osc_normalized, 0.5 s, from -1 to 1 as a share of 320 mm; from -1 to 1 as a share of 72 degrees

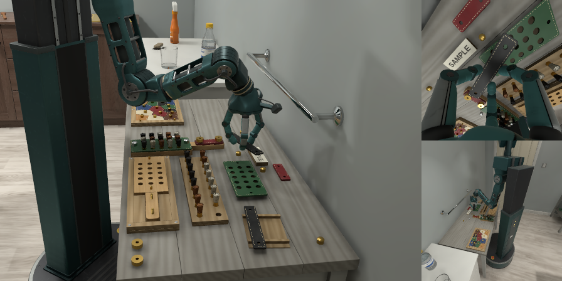R 443 108 86, 1 -1 -100, -55 -84 0, 34, tips 0 -28 153, 20 12 152, -21 12 152. Base. Camera 821 -853 576, -40 81 -43, 89 46 5

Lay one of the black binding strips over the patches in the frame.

[-0.332, 0.284, -0.002, -0.002, 0.002, 0.222, 0.74, 0.000, 0.000, 0.000, 0.000, 0.000, 0.000, 0.000, 0.000, 0.000, 0.000, 0.000, 0.000]
